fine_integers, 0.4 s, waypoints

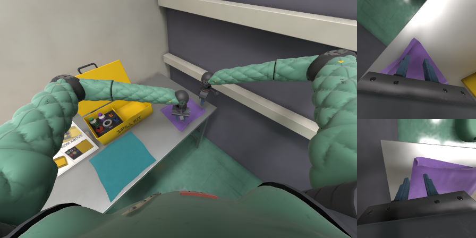R 798 -262 88, 0 0 -100, -84 54 0, 36. L 635 -69 89, 0 0 -100, 28 96 0, 35. Base. Head -5 52. Camera 142 -10 750, 61 -5 -79, -9 -100 0
79828,-26168,8816,15101,-27530,-7,3628,63492,-6914,8862,-4461,-31090,8,3544,0,0,0,-901,9045

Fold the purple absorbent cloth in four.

80798,-25373,9449,18182,-25606,-61,3628,64519,-5977,9412,2977,-31248,-11,3544,-1,-2,-1,-902,9043
